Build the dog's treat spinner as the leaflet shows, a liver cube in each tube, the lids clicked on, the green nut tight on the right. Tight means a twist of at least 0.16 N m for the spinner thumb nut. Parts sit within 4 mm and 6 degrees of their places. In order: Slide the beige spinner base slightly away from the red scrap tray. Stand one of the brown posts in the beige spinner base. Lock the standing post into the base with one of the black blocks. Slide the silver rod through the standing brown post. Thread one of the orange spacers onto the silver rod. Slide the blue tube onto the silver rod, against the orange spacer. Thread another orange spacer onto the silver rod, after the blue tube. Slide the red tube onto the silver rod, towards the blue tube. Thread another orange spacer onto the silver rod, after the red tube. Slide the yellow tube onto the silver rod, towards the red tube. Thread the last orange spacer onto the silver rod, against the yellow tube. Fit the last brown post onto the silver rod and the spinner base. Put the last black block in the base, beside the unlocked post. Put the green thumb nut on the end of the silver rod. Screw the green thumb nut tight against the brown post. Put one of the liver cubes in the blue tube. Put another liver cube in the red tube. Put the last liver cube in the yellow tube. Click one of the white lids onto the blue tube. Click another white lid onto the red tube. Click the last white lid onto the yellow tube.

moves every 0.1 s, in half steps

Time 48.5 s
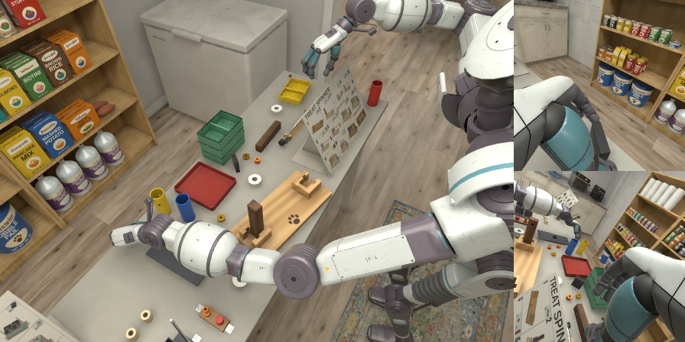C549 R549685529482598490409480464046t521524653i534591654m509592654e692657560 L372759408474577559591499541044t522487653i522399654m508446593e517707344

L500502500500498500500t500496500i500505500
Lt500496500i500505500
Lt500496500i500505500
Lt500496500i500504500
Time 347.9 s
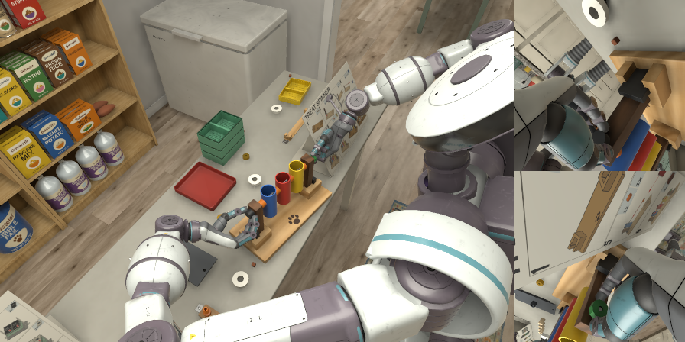C549 R540728461430500428502600498014t517535653i524583655m509555579e680648501 L480729400569500572437450560020t525465653i534425654m509423654e448659281

Rt501499500i500500499 Lt499500500m500499500
R501500502t500497500i499502500 L498500497t499502500i500497500m500497500
R507500507505500504500t501492500i498506500m500499504 L486500485t498506500i500490500m500492500
R513500513511500510500t502491500i498509500m500499508 L472500471t497511500i499486500m500488500
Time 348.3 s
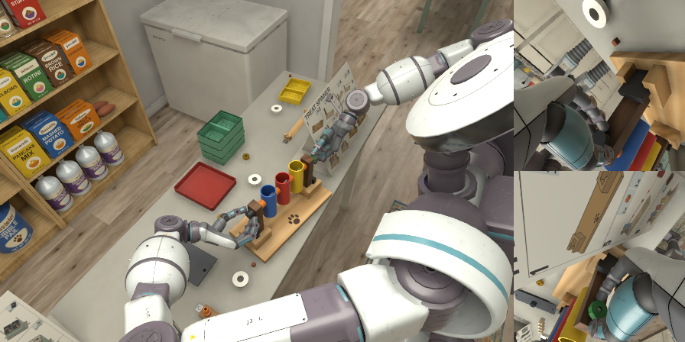C549 R540728462430500428502600499018t518532653i523586655m509555580e681648501 L479729399569500572437450560026t524467653i534421654m509419654e448659280

R515500512515500516500t503494500i499506500m500498509 L466500465t498510500i499487500m500489500
R515498512519500519500i499502500m500500508 L471500469t498505500
R514496515519500519500i500499500m500500506 L482500483t499501500
R519488519519498519500i500498500m500501504 L494500494
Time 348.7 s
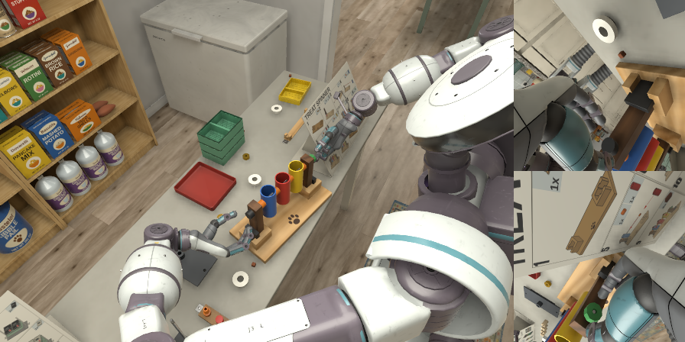C549 R543727464431501428489599511026t521526653i522591655m509554590e685644499 L473729393569500573437450560047t522476653i533409654m509409655e449659276

R528466522519492519500e536474475 L500500500
R533442522523484518500e542466469
R527438516532476520500m500500501
R518448510537472521500
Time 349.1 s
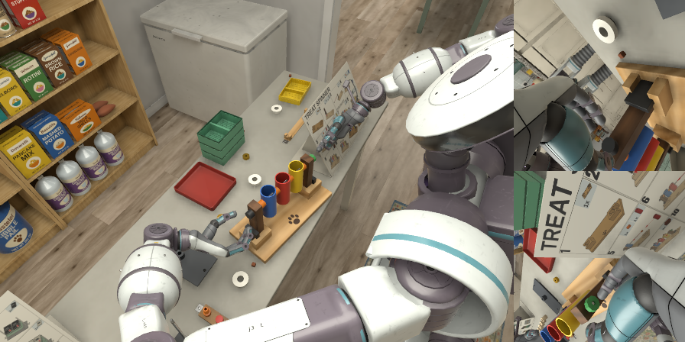C549 R549718468438505422474593526026t521526653i522590655m509554592e692637493 L473729393569500572437450560047t522476653i533409654m509409655e449659276

R509458514541468524500
R505464518543468523500
R503470524544470522500
R502470525544470522500
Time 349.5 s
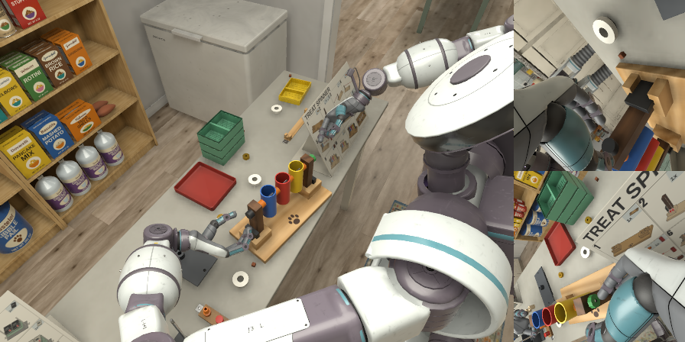C549 R551711471454522414453576545026t521526653i522590655m509554593e695635491 L473729393569500572437450560047t522476653i533409654m509409655e449659276

R499470524544470522500
R497470525544470522500
R496472527543470520500
R495472529545470519500
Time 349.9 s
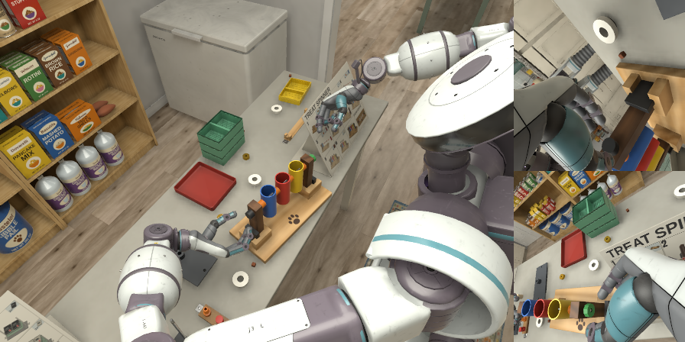C549 R552706477468544416432551553026t521526653i522590655m509554593e696635490 L473729393569500572437450560047t522476653i533409654m509409655e449659276

R493472530545470519500
R493472530545470519500
R490470530547470518500
R490472530547470518500
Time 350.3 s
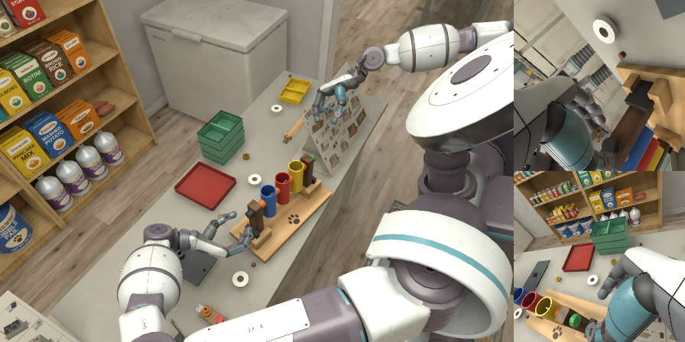C549 R551702483476563426418527550026t521526653i522590655m509554593e696635490 L473729393569500572437450560047t522476653i533409654m509409655e449659276

R489470531547470518500e495514503
R490470533546470516500
R490468533546470513500
R489468531548470512500
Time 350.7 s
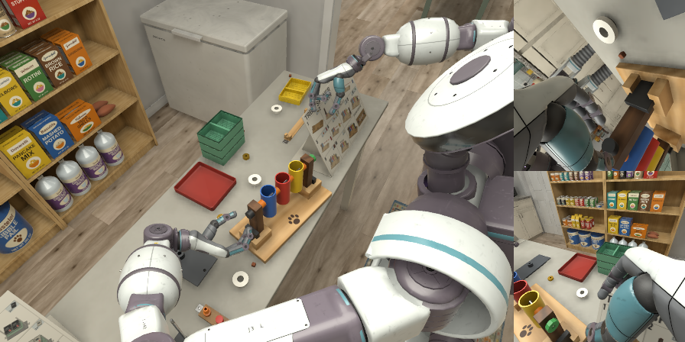C549 R549696491482584450406499533026t521526653i522590655m509554593e695637491 L473729393569500572437450560047t522476653i533409654m509409655e449659276

R488468529548468512500
R488466529548468512500
R488466529547470510500
R488466529546472509500
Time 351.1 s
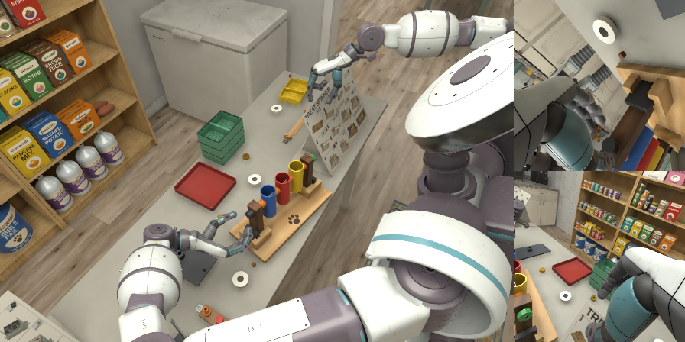C549 R546690499482596477402484508026t521526653i522590655m509554593e694638492 L473729393569500572437450560047t522476653i533409654m509409655e449659276

R492474524538476507500
R495480518529480505500
R496490509517488504500
hold
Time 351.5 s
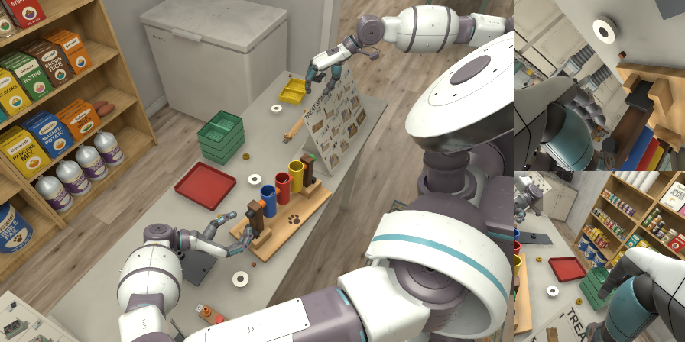C549 R545686503480598496403480490026t521526653i522590655m509554593e693639493 L473729393569500572437450560047t522476653i533409654m509409655e449659276

hold
hold
Lt500501500i500498501m500501500
Lt500509501i498489502m499510496
Lt500522502i495480502m498527475
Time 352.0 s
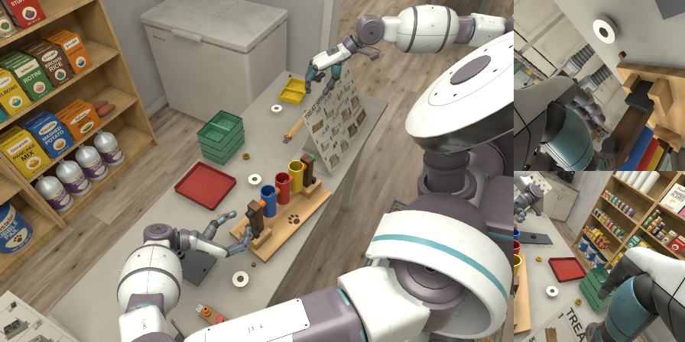C549 R545686503480598496403479490026t521526653i522590655m509554593e693639493 L473729393569500572437450560051t521480654i532402656m508415652e449659276

R500498500 Lt500532500i492473500m499535452
Lt500526498i491477497m501525446
Lt500518497i493482496m501510465
Lm501502488
